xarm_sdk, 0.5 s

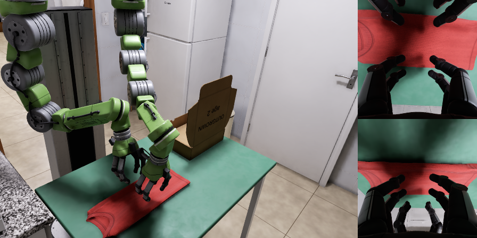R 415 -56 79, 31 0 -95, -4 100 -2, 50, tips 18 -33 147, 18 33 147, -18 33 147, -18 -33 147. L 522 -52 79, -17 0 -99, -4 100 1, 50, tips 19 33 147, 18 -33 147, -18 -33 147, -18 33 147. Base. Camera 1029 -533 747, -57 67 -48, 73 68 7
right.set_servo_cartesian([414.6, -56.4, 78.8, -179.0, 17.8, -177.2])
right.set_gripper_position(338)
right.move_thumb(18.4, -32.8, 146.6)
right.move_index(18.4, 33.3, 146.7)
right.move_middle(-18.4, 33.3, 146.9)
right.move_ring(-18.4, -33.3, 146.8)
left.set_servo_cartesian([522.3, -52.4, 78.7, 179.5, -9.9, -177.4])
left.set_gripper_position(337)
left.move_thumb(18.6, 32.9, 146.7)
left.move_index(18.4, -33.2, 146.9)
left.move_middle(-18.4, -33.4, 147.1)
left.move_ring(-18.4, 33.3, 146.7)
base.move(0.0, 0.0, 0.0)

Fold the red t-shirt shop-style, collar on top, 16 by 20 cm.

right.set_servo_cartesian([420.3, -54.8, 49.3, -179.9, 17.9, -179.5])
right.move_thumb(18.3, -33.4, 146.6)
right.move_index(18.4, 33.4, 146.7)
right.move_middle(-18.4, 33.4, 146.8)
right.move_ring(-18.4, -33.4, 146.8)
left.set_servo_cartesian([522.9, -54.5, 48.5, 180.3, -10.3, -179.8])
left.set_gripper_position(336)
left.move_thumb(18.6, 33.4, 146.6)
left.move_index(18.4, -32.5, 146.8)
left.move_middle(-18.4, -33.4, 147.0)
left.move_ring(-18.4, 33.4, 146.6)
base.move(-0.1, 0.1, 0.0)
